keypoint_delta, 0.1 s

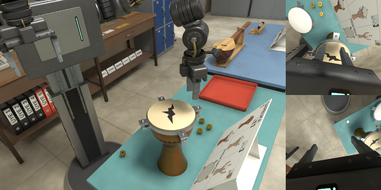R -329 235 540, 0 100 0, 80 0 60, 110. L 138 421 603, -1 100 0, 16 0 -99, 44. Base. Camera 780, -6 57 82, 100 10 0

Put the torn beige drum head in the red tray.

R499500500 L522519499506500500496501498
